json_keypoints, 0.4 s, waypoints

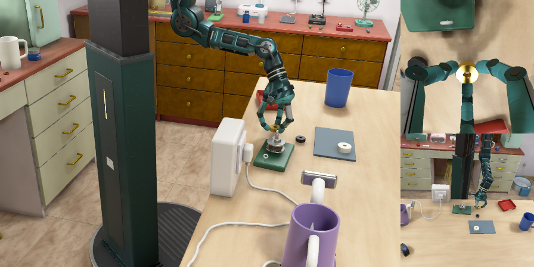R 250 -323 36, 0 0 -100, 5 100 0, 32, tips 0 -24 152, 21 12 152, -22 12 152. Base. Camera -716 -1134 638, 56 69 -46, 78 -62 2
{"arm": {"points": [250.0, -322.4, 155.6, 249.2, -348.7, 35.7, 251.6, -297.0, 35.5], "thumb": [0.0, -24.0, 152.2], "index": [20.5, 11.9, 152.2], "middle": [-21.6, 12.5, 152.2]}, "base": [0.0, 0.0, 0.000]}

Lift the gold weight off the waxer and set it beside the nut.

{"arm": {"points": [248.9, -323.2, 135.5, 248.6, -342.5, 15.6, 250.3, -304.8, 15.5], "thumb": [0.0, -21.4, 151.1], "index": [16.5, 9.4, 150.6], "middle": [-16.8, 10.6, 150.3]}, "base": [0.0, 0.0, 0.001]}
